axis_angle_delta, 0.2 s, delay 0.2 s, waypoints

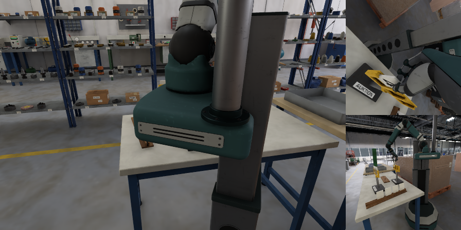R 33 -392 295, 39 -4 -92, -44 87 -23, 0, tips 15 28 125, 23 42 117, 5 43 113. Base. Camera -104 546 552, 34 -85 -39, -93 -37 -1

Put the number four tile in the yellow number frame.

position: 0.0 0.0 -2.9; rotation: -0.19 0.75 -0.63 0.6; gripper: 0.1; thumb: 0.1 1.5 -0.4; index: -0.2 -0.4 -0.3; middle: 0.0 -0.4 -0.3
base: 0.0 0.0 0.0
